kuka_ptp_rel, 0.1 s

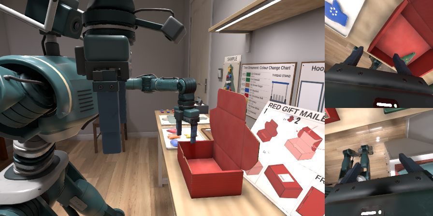R joints 32 116 -4 126 -54 99 -150, 257 -373 311, 0 0 -100, 0 -100 0, 110. L joints 85 21 -85 90 85 -94 90, 478 56 118, 1 1 -100, 38 -93 -1, 85. Torso joints 358. Base. Camera 290 -640 398, 13 97 -22, 99 -13 -1

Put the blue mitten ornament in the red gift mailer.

R: PTP_REL {A1 0.12, A2 -0.08, A3 -0.23, A4 0.12, A5 -0.13, A6 -0.08, A7 0.04}
L: PTP_REL {A1 -0.22, A2 4.22, A3 0.12, A4 2.57, A5 0.16, A6 0.12, A7 1.98}
L: GRIP(88.2)
SET_torso({t1 1.0})
